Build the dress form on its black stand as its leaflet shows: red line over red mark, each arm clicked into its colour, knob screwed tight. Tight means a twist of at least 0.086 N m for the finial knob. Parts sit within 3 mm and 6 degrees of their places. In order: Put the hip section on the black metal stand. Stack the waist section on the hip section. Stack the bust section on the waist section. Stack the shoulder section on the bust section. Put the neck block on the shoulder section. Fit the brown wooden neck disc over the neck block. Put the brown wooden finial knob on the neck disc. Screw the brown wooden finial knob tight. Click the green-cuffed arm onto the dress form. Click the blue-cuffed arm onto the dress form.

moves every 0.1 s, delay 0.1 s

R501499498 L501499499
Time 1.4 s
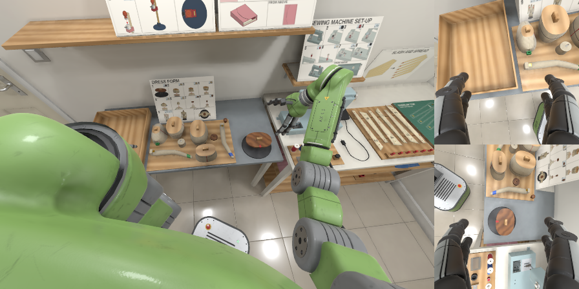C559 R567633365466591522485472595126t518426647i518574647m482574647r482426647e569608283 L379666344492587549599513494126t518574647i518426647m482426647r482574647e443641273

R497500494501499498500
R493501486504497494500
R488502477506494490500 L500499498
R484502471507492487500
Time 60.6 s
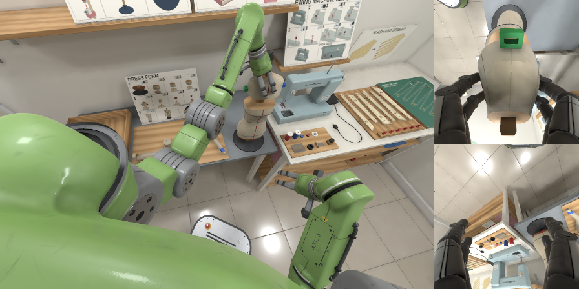C559 R576641291515593535408500540126t518426647i518574647m482574647r482426647e546624208 L551606386542590506484501599087t519553646i518449647m482457647r482550647e492587322

hold
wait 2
L498499499
hold
hold
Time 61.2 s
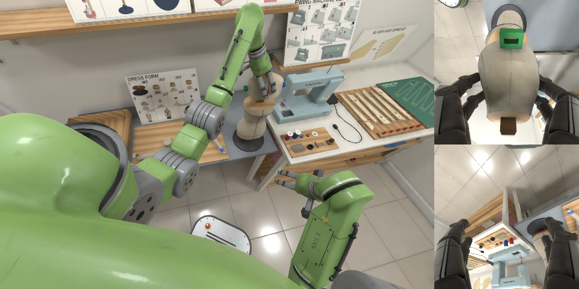C559 R576641291515593535408500540126t518426647i518574647m482574647r482426647e545624208 L550606386542590506484501599087t519553646i518449647m482457647r482550647e492587322

hold
L499508499
L499517499
L499521500500500499500
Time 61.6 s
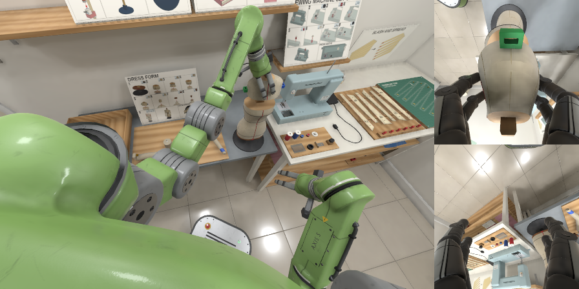C559 R576641291515593535408500540126t518426647i518574647m482574647r482426647e545624208 L550609386542590506484501599087t519553646i518449647m482457647r482550647e492588322

L499520500
L499517499501500499500
L499514499
L499512499
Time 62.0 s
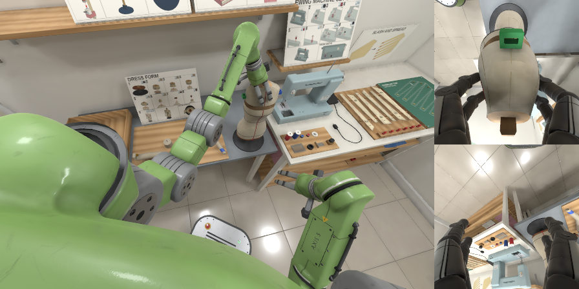C559 R576641291515593534408500540126t518426647i518574647m482574647r482426647e546624207 L550617386544590507484500599087t519553646i518449647m482457647r482550647e491594321

L499511499500500500500
L499509499
L499506499
L499503499
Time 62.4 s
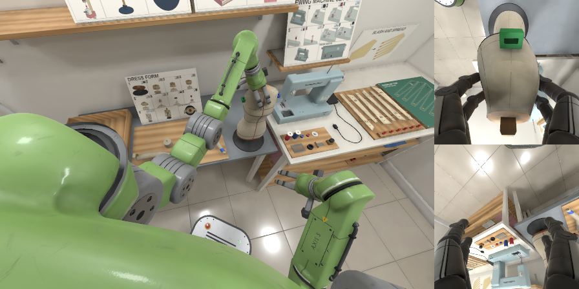C559 R576641291515593535408500540126t518426647i518574647m482574647r482426647e545624208 L550622386544590506484500599087t519553646i518449647m482457647r482550647e490598320

hold
Lt499474498i501539494m501537491r501464494
hold
Lt499480499i501529497m501528495r501473497
Lt500493500i500510500m500510499r500491500
Lt501500500i500499500m500499500r500501500
Lt501501500i500499500m500499500r500501500
Lt500502500i500498500m500498500r500501500
Lt500502500i500498500m500498500r500502500
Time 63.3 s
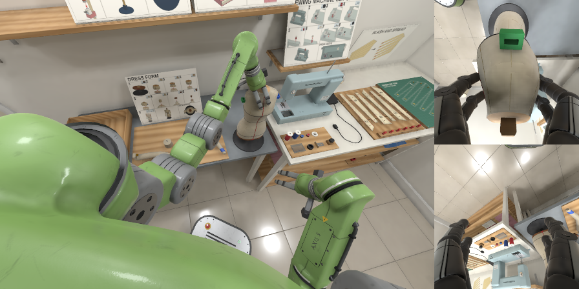C559 R576641291515593535408500540126t518426647i518574647m482574647r482426647e546624208 L550623386543590506484501599092t519555646i518447646m482454647r482552646e490598320

Lt500504500i500495500m500493500r500505500
Lt500508500i500489500m500484500r500512500
Lt500505500i500491500m500486500r500509500
Li500496500m500491500r500504500
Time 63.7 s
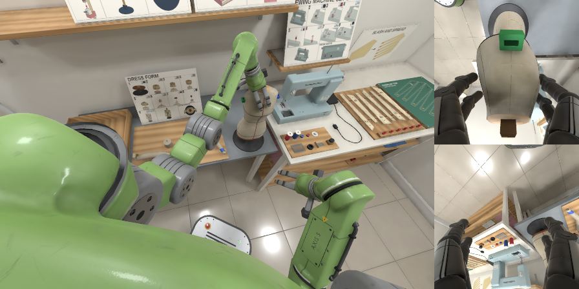C559 R576641291515593535408500540126t518426647i518574647m482574647r482426647e546624208 L550623386543590506484500599105t519561646i518440647m482444647r482560647e490598320

Li500501500
Lt499499500
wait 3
L499488499
L499475498
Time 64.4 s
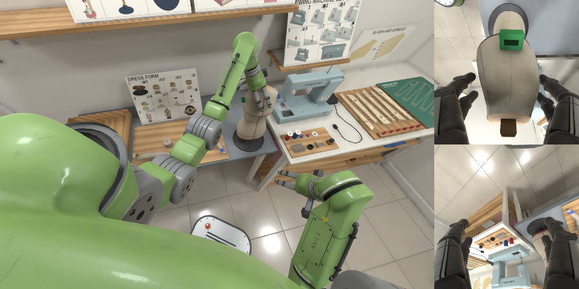C559 R576641291515593535408500540126t518426647i518574647m482574647r482426647e546624208 L550623386544590507484500599106t518561646i518438647m482439647r482561647e490598320

L500463498
L497459498500499501500t500498500i500503500m500502500r500497500
L483468498501493503500t500492500i500509500m500508500r500492500
L467483497502485506500t500488500i500512500m500511500r500488500
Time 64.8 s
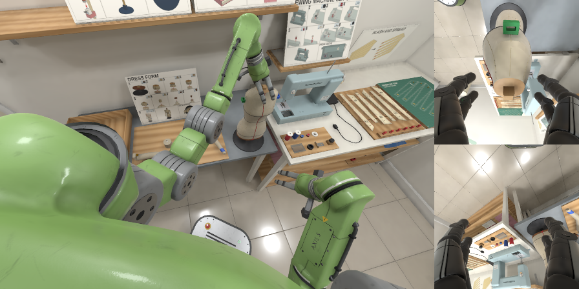C559 R576641291515593535408500540126t518426647i518574647m482574647r482426647e546624208 L550609386543590507484500599106t518561646i518439647m482439647r482561647e491590322

L456500495504479507500i500512500m500511500r500488500
L450512494505476507500t500493500i500512500m500511500r500488500
L448519494504476506500t500496500i500512500m500512500r500488500
L448522495503476505500t500496500i500505500m500510500r500495500
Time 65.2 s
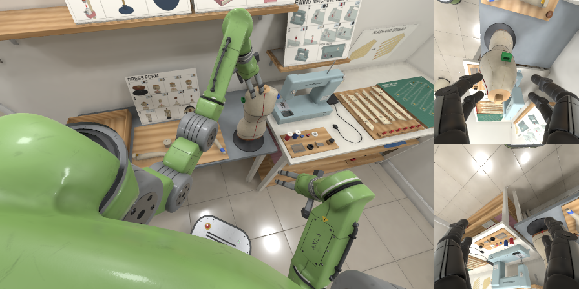C559 R576641291515593534408500540126t518426647i518574647m482574647r482426647e546624208 L533607385531592523457492590080t518549646i518452646m482451647r482548647e485594314

Re500499501 L449524496502476503500t500494500i500505500m500505500r500495500e482530480
L450526495501476501500t500492500i500503500m500503500r500497500
L450527495500476499500t500500501i500507500m500505500r500493500
L451528494499477498500t500492499i500518497m500518497r500482497
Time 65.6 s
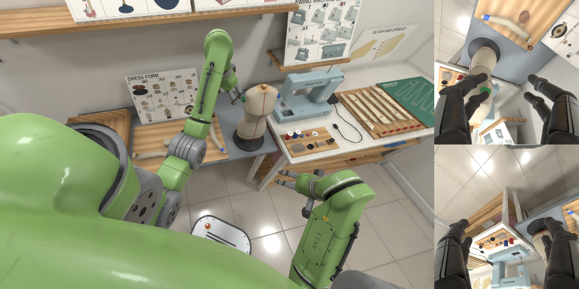C559 R576640291515593534408500540126t518426647i518574647m482574647r482426647e546623208 L511617384517592535428487569067t518542646i518460646m482460647r482540647e477606305

L452530493498477497500t500499500i500501500m500501500r500499500
L453530493498478496500t500488498i500510498m500510498r500490498
L453531493498478496500t500500501i500491501m500491501r500509501
L454532492498478496500
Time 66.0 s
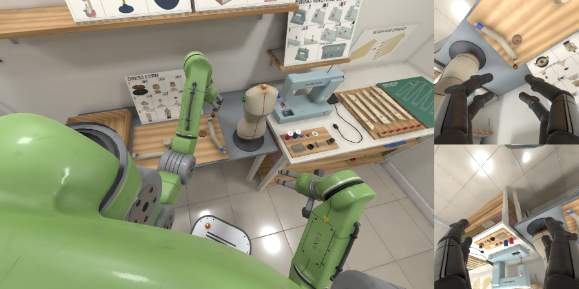C559 R576640291515593535408500540126t518426647i518574647m482574647r482426647e546623208 L490629382510592538409493541053t518537646i518468646m482468646r482532646e468615296

L456532491498477495500
L457533490499477495500
L458533489499478496500
L458534488499478497500
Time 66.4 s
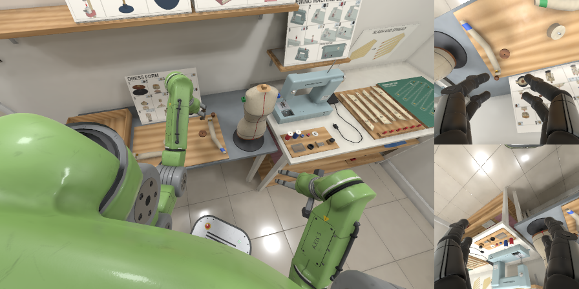C559 R576640291515593534408500540126t518426647i518574647m482574647r482426647e546623208 L470643378504593538400501508059t518538647i518462646m482462646r482538646e462622287

L459535489499477498500
L460537490499477499500
L461538492500477500500
L462538493500476502500
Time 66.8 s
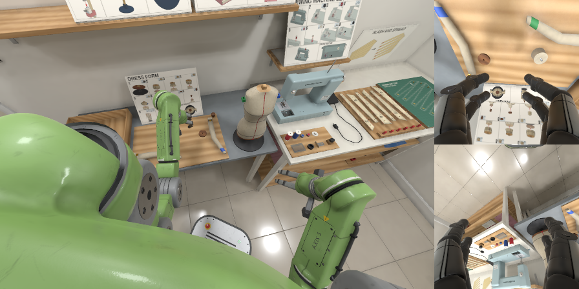C559 R576640292515593535408500540126t518426647i518574647m482574647r482426647e546623208 L452659374496593536403505474060t518538647i518462646m482462646r482538646e459628280

L463539493500476504500
L465539494500477505500
L472537496501481504500
L480531497501487503500
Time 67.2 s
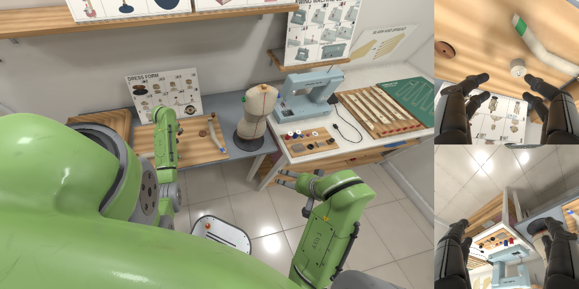C559 R576640292515593535408500540126t518426647i518574647m482574647r482426647e546623208 L435676371480593531418502442060t518538647i518462646m482462646r482538646e458632277

L490520498501493502500
L498509499
L501502500
hold
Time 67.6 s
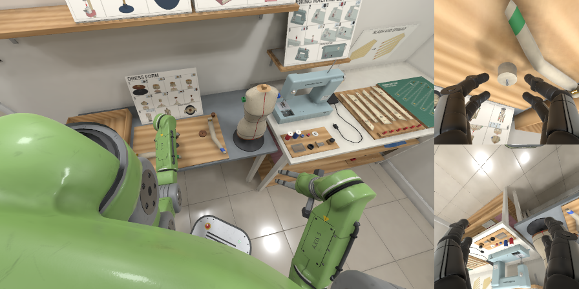C559 R576640291515593534408500540126t518426647i518574647m482574647r482426647e546623208 L430686370474592529426501432060t518538647i518462646m482462646r482538646e458634276

hold
L500499499
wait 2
L497509501
L494519503500499501500
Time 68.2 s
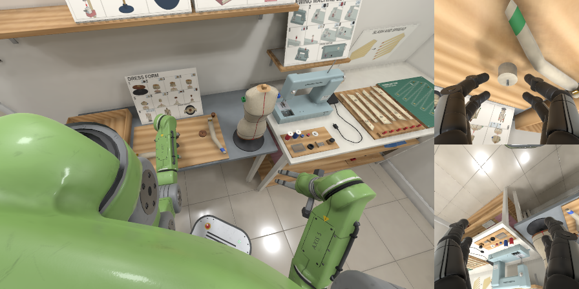C559 R576640291515593535408500540126t518426647i518574647m482574647r482426647e546623208 L430686370474592529426500433060t518538647i518462646m482462646r482538646e458634276

L493524505
L493522506
L495517505
L497511503
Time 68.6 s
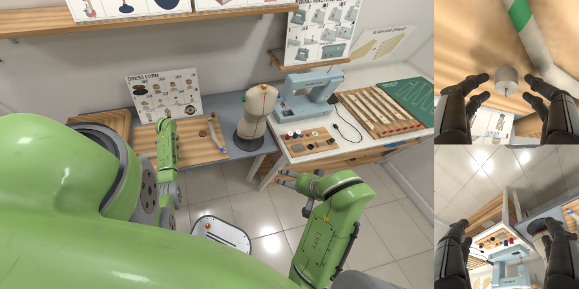C559 R576640291515593535408500540126t518426647i518574647m482574647r482426647e546623208 L427696373473592528427500432060t518538647i518462646m482462646r482538646e457635279

L498505500
hold
hold
Lt500497499i500503500m500503500r500497500
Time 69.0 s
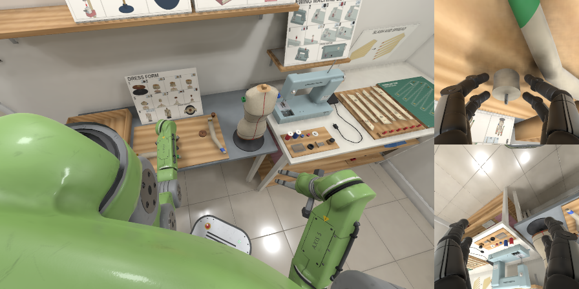C559 R576640291515593535408500540126t518426647i518574647m482574647r482426647e546623208 L426699374473592529427500432060t518538647i518462646m482462646r482538646e457636280

Lt500495499i500505500m500505500r500495500
hold
Lt500495500i500505500m500505500r500495500
Lt500496500i500505500m500505500r500495500
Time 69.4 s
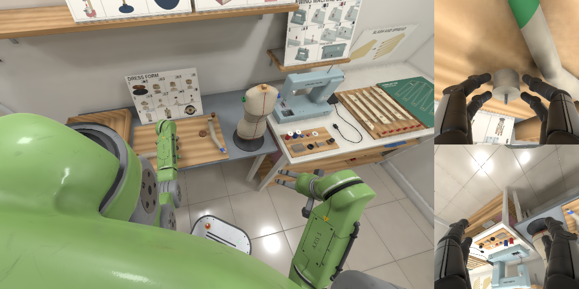C559 R576640291515593534408500540126t518426647i518574647m482574647r482426647e546623208 L426699374473592529427500432051t518533646i518466646m482466647r482534646e457636280

Lt500496500m500505500
Lt500496500i500504500m500505500r500495500
Lt500496500i500504500m500505500r500495500
Lt500496500i500504500m500505500
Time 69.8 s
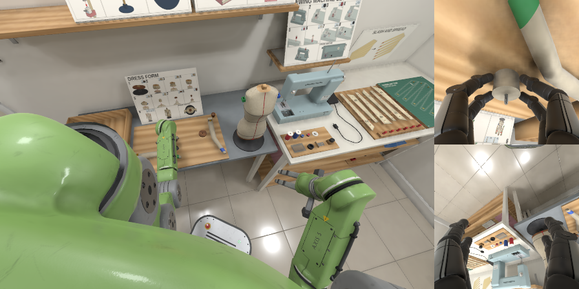C559 R576640292515593535408500540126t518426647i518574647m482574647r482426647e546623208 L426699374473592529427500432042t518528646i518471646m482471647r482529646e457636280

Lt500496500i500504500m500505500r500496500
Lt500501500i500499500m500505500r500496500
Li500499500m500500499r500496500
L500500499t500499500i500501500m500501500r500499500
Lt500492499i500511498m500510497r500491498
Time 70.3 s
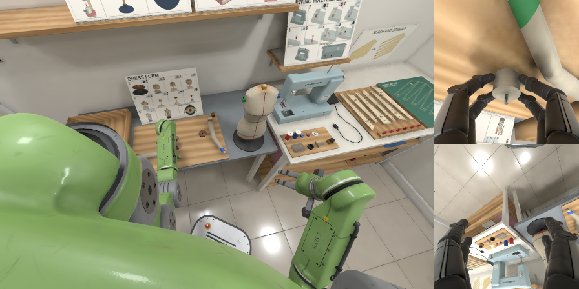C559 R576640292515593535408500540126t518426647i518574647m482574647r482426647e546623208 L426699374473592529427500432040t518527646i518472646m482475647r482525647e457636280

Lt500489498i500516496m500516496r500486496
Lt500488496i500517495m500518494r500484494
Lt500488496i500517495m500518494r500483494
hold
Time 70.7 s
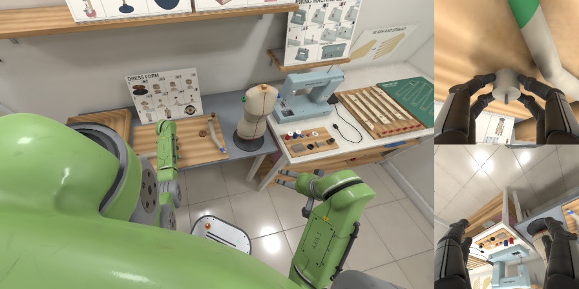C559 R576640292515593535408500540126t518426647i518574647m482574647r482426647e546623208 L426699374473592529427500432035t518525646i518474646m482476646r482523646e457636280

Lr500484495
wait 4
L501500500
hold
hold
Lt500487496i500519494m500520493r500482494
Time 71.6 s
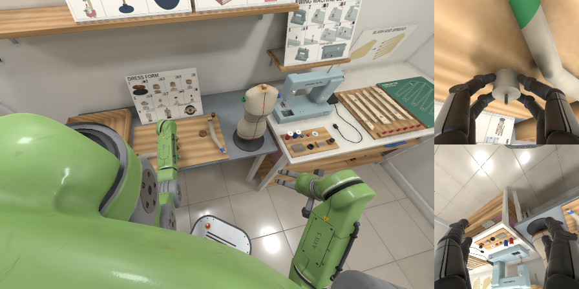C559 R576640292515593535408500540126t518426647i518574647m482574647r482426647e546623208 L426699374473592529427500432034t518525646i518474646m482476646r482523646e457636280

Lt500485495i500522493m500522492r500480493
L500498499t500483494i500524491m500525490r500477491
L500488499
L502476500500501500500m500524491
L510463501500505499500
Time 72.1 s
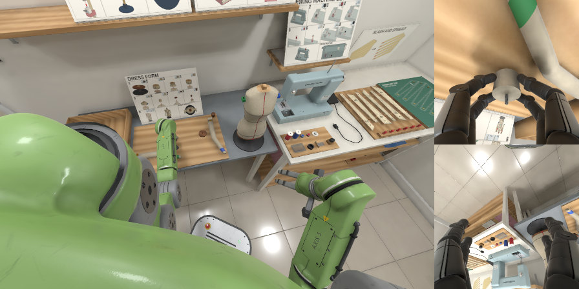C559 R576640291515593534408500540126t518426647i518574647m482574647r482426647e546623208 L426696374473592529427500432033t519524646i518475646m482477646r482523646e457636280

L518455501500510497500
L524452502500514496500
L528452503500516497500
L531453503500517497500
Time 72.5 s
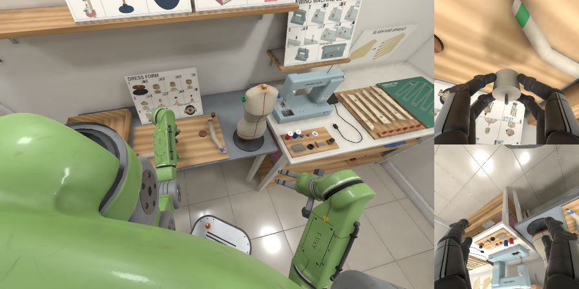C559 R576640292515593534408500540126t518426647i518574647m482574647r482426647e546623208 L435677375482593533417503445033t519524646i518475646m482477646r482523646e458632279

L532453504500517497500
L533454505500516498500
L534455505500516498500
L536456506500517499500
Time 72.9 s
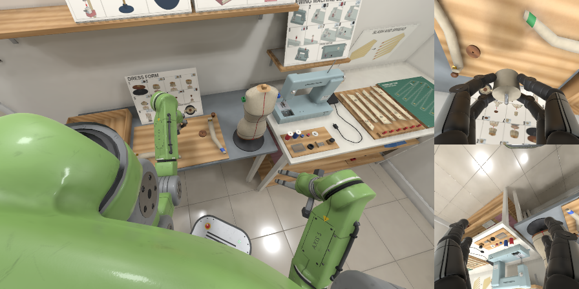C559 R576640292515593534408500540126t518426647i518574647m482574647r482426647e546623208 L449657377492593537406506466033t519524646i518475646m482477646r482523646e459627281

L537457507501517500500
L538458507501516501500
L540459507500516501500
L541460508500516502500
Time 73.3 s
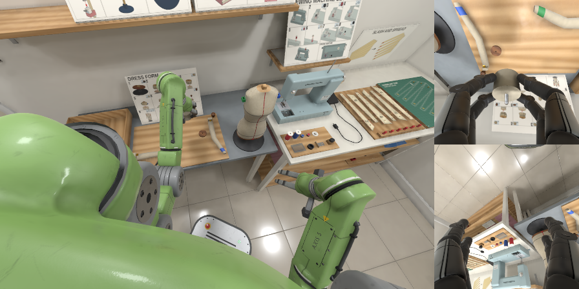C559 R576640291515593534408500540126t518426647i518574647m482574647r482426647e546623208 L465639380501592538401505490033t519524646i518475646m482477646r482523646e461620288

L541462507500516502500
L542463506501516502500
L543463505501515502500
L544464504501515501500
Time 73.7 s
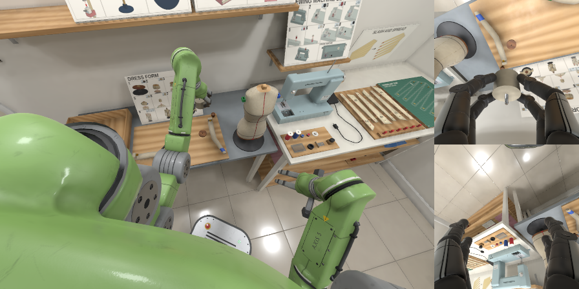C559 R576640291515593534408500540126t518426647i518574647m482574647r482426647e546623208 L483623383506592538401501514033t519524646i518475646m482477646r482523646e466610296

L545466503501516501500
L546468503501516502500
L547469502502516501500
L547472502501516501500
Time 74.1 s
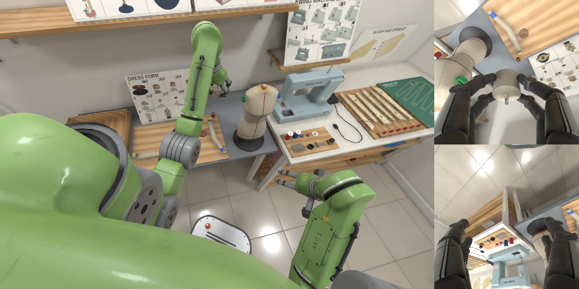C559 R576640291515593535408500540126t518426647i518574647m482574647r482426647e546623208 L503609385512592537407498536033t519524646i518475646m482477646r482523646e474599304

L549475502501516500500
L550477501501516500500i501523492m501523492r501478492e524480516
L551480501500516499500e525481516
L553483501499516498500e525481517
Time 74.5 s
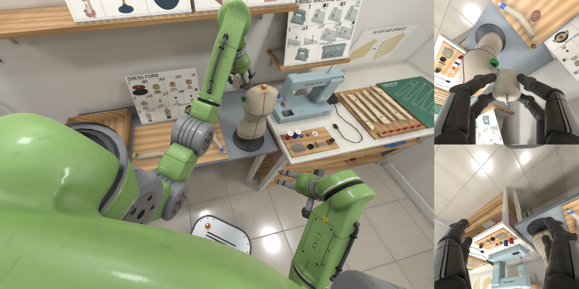C559 R576640291515593534408500540126t518426647i518574647m482574647r482426647e546623208 L525599386519592533418496558033t519524646i518475646m482477646r482523646e484589310

L552487501499516498500
L547491501500514498500
L538494500500512498500
L522498499500507498500i501523491m501523491r501478492
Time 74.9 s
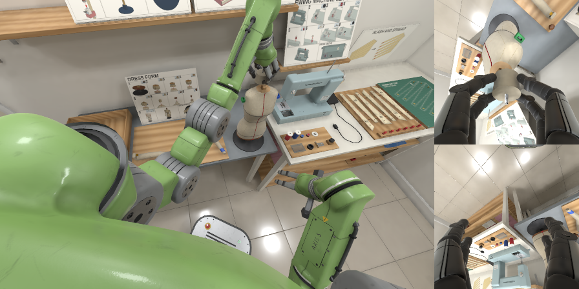C559 R576641291515593534408500540126t518426647i518574647m482574647r482426647e545623207 L549594387528593525435499576033t519524646i518475646m482477646r482523646e496580317

L506502499i501523491m501523491r501478492
L499503499t499483494i501523491m501523491r501478492
L498501500501500499500i501523492m501523492r501478492
Li501523492m501523492r501478492
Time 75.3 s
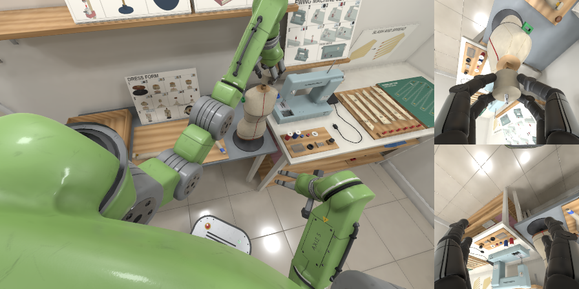C559 R576641291515593535408500540126t518426647i518574647m482574647r482426647e545623207 L551595387530592525436500577033t519524646i518475646m482477646r482523646e497580318

Li501523492m501523492r501478492
Li501523492m501523492r501478492
Li501523491m501523491r501478492
Li501523491m501523491r501478492
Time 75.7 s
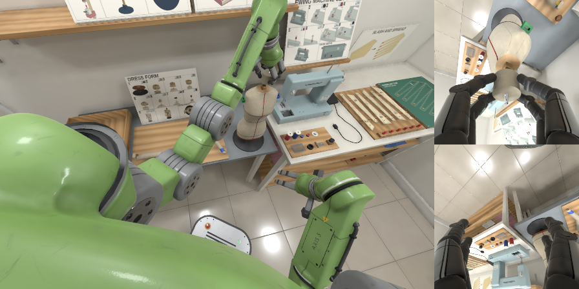C559 R576641291515593535408500540126t518426647i518574647m482574647r482426647e545623207 L551595387530592525436499577033t518524646i518475646m482477646r482523646e497581318

Li501523492m501523491r501478492
L498499498i501523492m501523492r501478492
L497499498i501523492m501523492r501478492
Li501523492m501523492r501478492
L499499499i501523492m501523492r501478492
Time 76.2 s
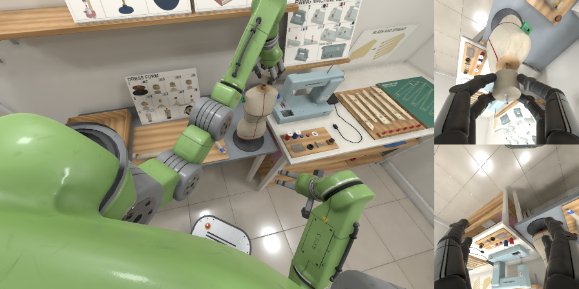C559 R576641291515593535408500540126t518426647i518574647m482574647r482426647e545623207 L550595387530592526436499577033t518524646i518475646m482477646r482523646e497581318

Li501523491m501523491r501478492
Li501523491m501523491r501478492
Li501523491m501523491r501478492
Li501523491m501523491r501478492
Li501523491m501523491r501478492
Li501523491m501523491r501478492
Li501523492m501523492r501478493
Li501523492m501523492r501478493
Li501523491m501523491r501478492
L499503499499500501500i501523492m501523492r501478492
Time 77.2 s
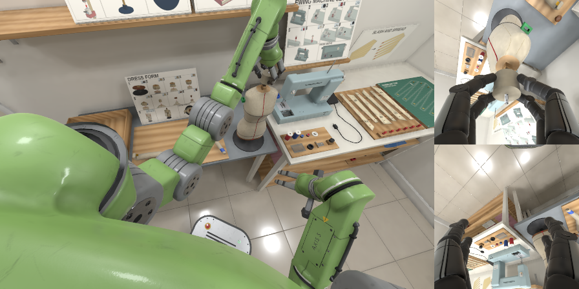C559 R576641291515593535408500540126t518426647i518574647m482574647r482426647e545623207 L550595387530592525436499577033t518524646i518475646m482477646r482523646e496581318

L499510499498501502500i501523492m501523492r502478492
L499514499i502523492m501523492r502478492
L499512499499500501500i502523492m502523492r502478492
L498509499i502523492m502523492r502478492
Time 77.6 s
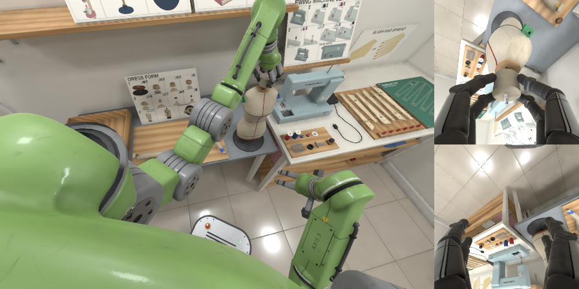C559 R576641291515593535408500540126t518426647i518574647m482574647r482426647e545623207 L550600387528593523437500578033t518524646i518475646m482477646r482523646e497582318

L499506499i502523492m502523492r502478492
L499504499i502523492m502523492r502478492
Li502523492m502523492r502478492
Li502523492m502523492r502478492
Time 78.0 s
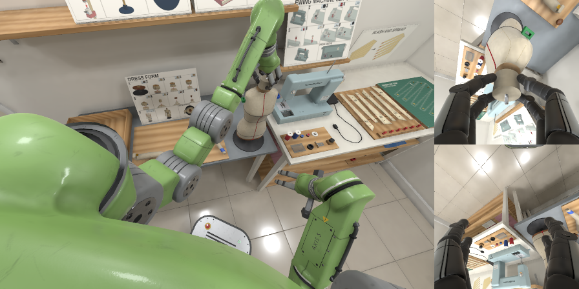C559 R576641291515593535408500540126t518426647i518574647m482574647r482426647e546623208 L550602387528593523437500577033t518524646i518475646m482477646r482523646e497584318

Li502523492m502523492r502478492
Li502523492m502523492r502478492
L499502499500504500500i502523492m502523492r502478492
L499502499500510500500i502523492m502523492r502478492
L499502500500515500500i502523492m502523492r502478492
L499499500500516500500i502523492m502523492r502478492
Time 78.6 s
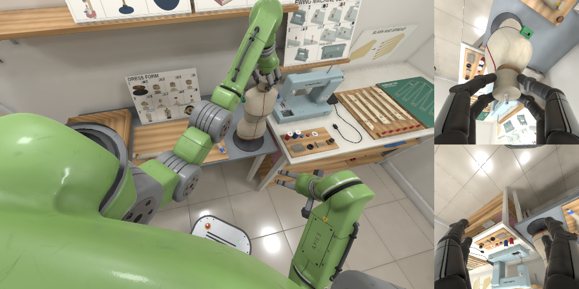C559 R576641291515593535408500540126t518426647i518574647m482574647r482426647e545623208 L550602387529593521442500582033t518524646i518475646m482477646r482523646e496584318

L499499499500512500500i502523492m502523492r502478492
L499499499500506500500i502523492m502523492r502478492
Li502523492m502523492r502478492
Li502523492m502523492r502478492
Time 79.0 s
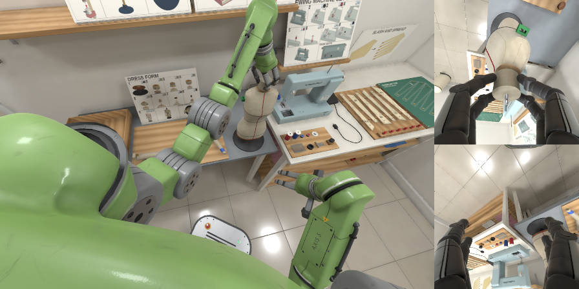C559 R576641291515593535408500540126t518426647i518574647m482574647r482426647e546623207 L550602387532593516457500590033t518524646i518475646m482477646r482523646e495583320

Li502523492m502523492r502478492
L499499499500496499500i502523492m502523492r502478492
L499501498500489500500i502523492m502523492r502478492
L500502498501491500500i502523492m502523491r502478492
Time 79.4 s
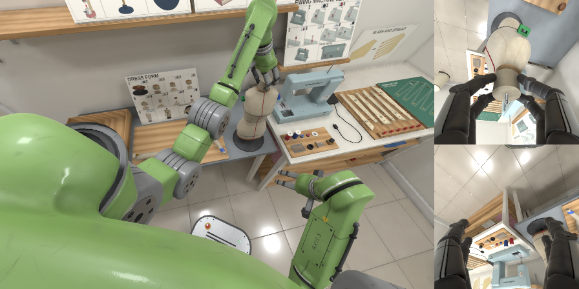C559 R576641291515593535408500540126t518426647i518574647m482574647r482426647e545623207 L550603387532593517453500588033t518524646i518475646m482477646r482523646e495583320

L500503499501501500500i502523492m502523491r502478492
L499504499i502523491m502523491r502478492
L499504499500497500500i502523492m502523492r502478492
L500502499500494500500i502523492m502523492r502478492
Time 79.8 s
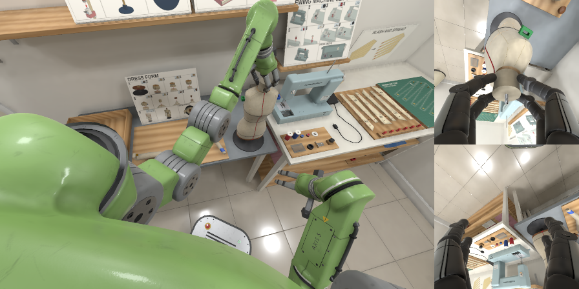C559 R576641291515593535408500540126t518426647i518574647m482574647r482426647e545623207 L550604387531593519450499587033t518524646i518475646m482477646r482523646e495585319

L499500499500498500500i502523492m502523492r502478492
L499500499500502500500i502523491m502523491r502478492
L499500499i502523491m502523491r502478492
Li502523492m502523492r502478492
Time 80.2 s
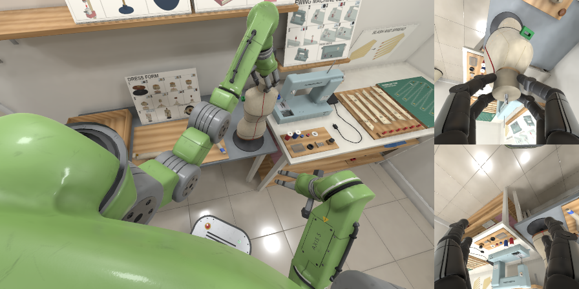C559 R576641291515593535408500540126t518426647i518574647m482574647r482426647e545623208 L550605387531593519448499586033t518524646i518475646m482477646r482523646e495585319

Li502523492m502523492r502478492
Li502523492m502523492r502478492
Lt500486496i502520494m502520494r502481494
Lt500500502i501504502m501504502r501498502
Lt500524505i501481505m501480505r501521505
Lt500539503i500459502m500459503r500541503
Lt500542499i500454498m500453498r500547498
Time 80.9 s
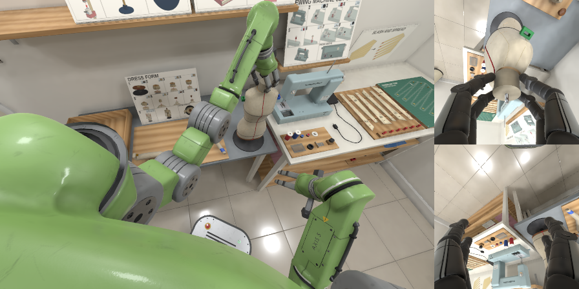C559 R576641291515593535408500540126t518426647i518574647m482574647r482426647e546623208 L550605387531593519448499586052t518536650i518468650m482469650r482531650e495585319

Lt500529495m500465495
Lt500514496i500484496r500517495
Lt500504499m500493498r500507498
hold
